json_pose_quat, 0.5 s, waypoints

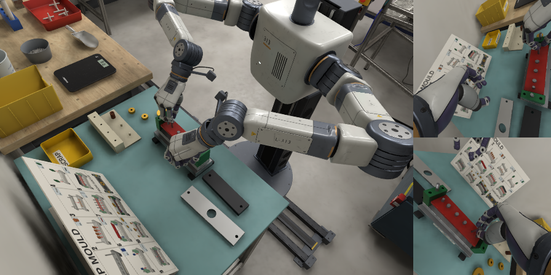R 519 -41 999, 6 0 -100, 90 43 5, 3, tips 15 37 124, 24 55 125, 6 54 125, -10 43 56, -22 42 51. L 585 167 1062, 0 0 -100, -82 57 0, 28, tips 15 -25 124, 23 -69 126, 6 -68 126, -10 -40 66, -22 -39 60. Base. Camera 784 535 1709, -36 -49 -79, -84 54 5
{"right": {"position": [0.519, -0.041, 0.999], "rotation": [0.026, 0.536, 0.844, 0.015], "gripper": 0.003, "thumb": [0.015, 0.037, 0.124], "index": [0.024, 0.055, 0.125], "middle": [0.006, 0.054, 0.125], "ring": [-0.010, 0.043, 0.056], "little": [-0.022, 0.042, 0.051]}, "left": {"position": [0.585, 0.167, 1.062], "rotation": [0.000, 0.464, -0.886, 0.002], "gripper": 0.028, "thumb": [0.015, -0.025, 0.124], "index": [0.023, -0.069, 0.126], "middle": [0.006, -0.068, 0.126], "ring": [-0.010, -0.040, 0.066], "little": [-0.022, -0.039, 0.060]}, "base": [0.000, 0.000, 0.000]}

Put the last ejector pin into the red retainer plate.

{"right": {"position": [0.519, -0.041, 0.976], "gripper": 0.000, "thumb": [0.016, 0.047, 0.121], "index": [0.022, 0.049, 0.123], "middle": [0.006, 0.050, 0.123], "ring": [-0.010, 0.043, 0.055]}, "left": {"little": [-0.021, -0.039, 0.060]}}
